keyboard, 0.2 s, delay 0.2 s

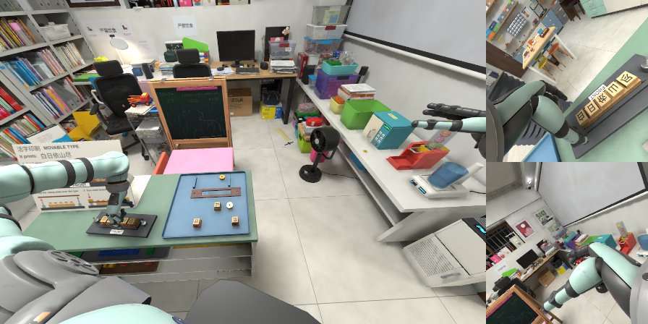R 358 171 292, -62 16 77, 78 2 62, 81, tips 13 -10 103, 18 89 104, 3 90 105. L -452 556 287, 0 100 4, 3 -4 100, 48, tips 12 3 104, 12 -78 105, 5 -37 63. Base. Camera 641, -2 70 71, 100 3 0

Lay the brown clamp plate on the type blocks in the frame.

L> d28 r4 w38 i10 j4 x26 thumb 1 -8 -1 index 1 8 -1
